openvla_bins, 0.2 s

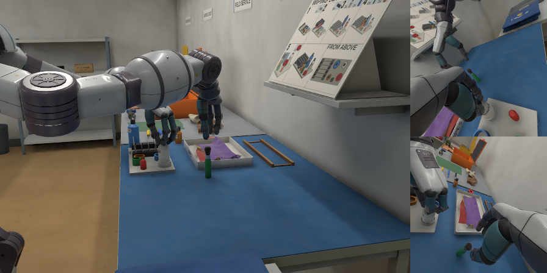R 14 -19 1252, 2 97 25, 31 -25 92, 49, tips 21 23 153, 30 93 155, 6 93 154. L -156 13 1355, 8 97 25, -83 -7 55, 10, tips 21 -42 153, 30 -71 154, 5 -74 155. Base. Camera 455, -2 -97 -25

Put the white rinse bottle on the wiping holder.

128 128 128 128 128 128 106 128 128 128 128 128 128 128 128 128 128 125 128 128 128 128 0 128 122 126 127 131 127 129 130 127 128 128 128
